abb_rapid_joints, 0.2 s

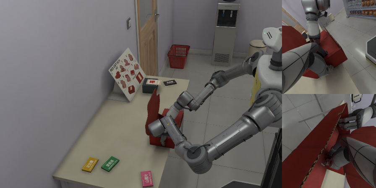R joints 34 38 -63 106 17 -50 -15, 633 -99 870, 59 -23 -78, 20 97 -14, 0, tips 17 40 134, 21 54 134, 7 52 134, -11 48 129. L joints 48 44 -61 98 86 -55 -41, 593 107 881, 1 0 -100, 2 100 0, 3, tips 17 -41 132, 25 -60 134, 6 -61 133, -11 -62 130. Torso joints 825. Base. Camera 327 1319 2064, 26 -79 -55, -96 -28 -5
T_ROB_R: MoveAbsJ [34.0,38.0,-62.8,106.0,16.8,-50.1,-15.1], vmax, fine, tool0;
T_ROB_R: g_MoveTo 0.0;
T_ROB_R: Set_thumb [16.8,39.9,134.3];
T_ROB_R: Set_index [21.4,54.2,133.8];
T_ROB_R: Set_middle [6.9,51.6,133.7];
T_ROB_R: Set_ring [-11.4,48.4,128.9];
T_ROB_L: MoveAbsJ [48.5,44.2,-61.1,97.8,86.3,-55.2,-40.8], vmax, fine, tool0;
T_ROB_L: g_MoveTo 3.4;
T_ROB_L: Set_thumb [17.2,-41.3,132.5];
T_ROB_L: Set_index [25.5,-60.5,133.7];
T_ROB_L: Set_middle [6.4,-61.3,132.8];
T_ROB_L: Set_ring [-11.1,-61.5,130.3];
Set_torso [825.3];
Set_base [0.0,0.0,0.0];

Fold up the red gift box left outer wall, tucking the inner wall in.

T_ROB_R: MoveAbsJ [33.8,37.8,-63.3,105.4,17.3,-49.8,-15.3], vmax, fine, tool0;
T_ROB_R: Set_thumb [20.8,75.1,117.2];
T_ROB_R: Set_index [21.3,38.9,126.5];
T_ROB_R: Set_middle [5.3,45.6,130.3];
T_ROB_R: Set_ring [-11.4,47.9,128.7];
T_ROB_L: MoveAbsJ [48.5,44.2,-61.0,97.8,86.4,-55.3,-40.8], vmax, fine, tool0;
T_ROB_L: g_MoveTo 0.0;
T_ROB_L: Set_thumb [20.2,-65.4,121.5];
T_ROB_L: Set_index [22.5,-48.6,128.8];
T_ROB_L: Set_middle [5.9,-56.0,130.2];
T_ROB_L: Set_ring [-11.1,-59.6,129.4];
Set_torso [824.5];
Set_base [-0.2,0.0,0.0];
